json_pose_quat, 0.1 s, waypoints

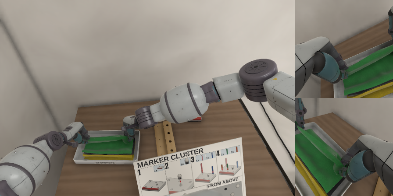R 713 225 69, -9 19 -98, 98 17 -5, 0, tips 22 51 151, 31 69 154, 6 67 153. L 753 441 83, 14 -24 -96, -94 27 -20, 0, tips 19 -49 153, 29 -63 155, 6 -60 154. Base. Camera 28 240 931, 73 -14 -66, -24 -97 -6
{"right": {"position": [0.713, 0.225, 0.069], "rotation": [0.095, -0.643, -0.758, -0.046], "gripper": 0.000, "thumb": [0.022, 0.051, 0.151], "index": [0.031, 0.069, 0.154], "middle": [0.006, 0.067, 0.153]}, "left": {"position": [0.753, 0.441, 0.083], "rotation": [0.016, 0.590, -0.795, 0.140], "gripper": 0.000, "thumb": [0.019, -0.049, 0.153], "index": [0.029, -0.063, 0.155], "middle": [0.006, -0.060, 0.154]}, "base": [0.000, 0.000, 0.000]}

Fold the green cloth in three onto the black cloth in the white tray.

{"right": {"position": [0.708, 0.226, 0.066], "rotation": [0.096, -0.644, -0.758, -0.044], "thumb": [0.024, 0.069, 0.145], "index": [0.030, 0.056, 0.149], "middle": [0.006, 0.063, 0.151]}, "left": {"position": [0.747, 0.443, 0.078], "rotation": [0.006, 0.587, -0.795, 0.155], "thumb": [0.024, -0.074, 0.144], "index": [0.029, -0.044, 0.147], "middle": [0.007, -0.053, 0.150]}}
